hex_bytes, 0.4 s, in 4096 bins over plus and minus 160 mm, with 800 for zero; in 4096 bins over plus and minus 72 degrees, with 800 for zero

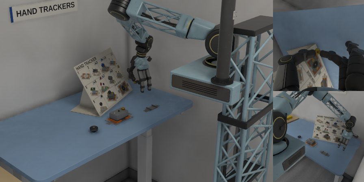R -7 873 2308, -18 98 11, 67 20 -72, 10, tips 0 -20 158, 30 95 176, 0 14 161, -30 95 176. Base. Camera 1791, 0 38 93, 100 0 0

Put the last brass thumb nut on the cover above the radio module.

5CC9717228F67E05C7FFF800800800800800800800800800800800800800800800
